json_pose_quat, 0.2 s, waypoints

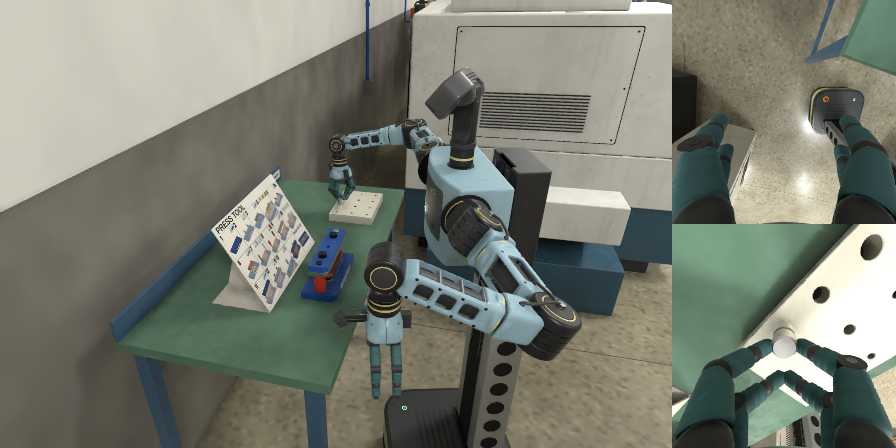R 351 -596 939, -5 9 -99, -88 -48 0, 19, tips 19 -17 130, 19 18 131, -19 5 126, -19 -5 126. L 299 480 1081, 0 0 -100, 0 -100 0, 112, tips 19 66 131, 19 -66 131, -19 -66 131, -19 66 131. Base. Camera 379 1137 1738, 0 -88 -47, -100 1 -3
{"right": {"position": [0.351, -0.596, 0.939], "rotation": [0.025, -0.858, 0.511, 0.045], "gripper": 0.019, "thumb": [0.019, -0.017, 0.130], "index": [0.019, 0.018, 0.131], "middle": [-0.019, 0.005, 0.126], "ring": [-0.019, -0.005, 0.126]}, "left": {"position": [0.299, 0.480, 1.081], "rotation": [0.001, -1.000, 0.000, 0.001], "gripper": 0.112, "thumb": [0.019, 0.066, 0.131], "index": [0.019, -0.066, 0.131], "middle": [-0.019, -0.066, 0.131], "ring": [-0.019, 0.066, 0.131]}, "base": [0.000, 0.000, 0.000]}

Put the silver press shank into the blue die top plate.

{"right": {"position": [0.352, -0.596, 0.955], "gripper": 0.004, "thumb": [0.019, 0.003, 0.122], "index": [0.019, -0.014, 0.115], "middle": [-0.019, -0.012, 0.116], "ring": [-0.019, 0.012, 0.116]}, "left": {"rotation": [0.000, -1.000, 0.000, 0.001]}}
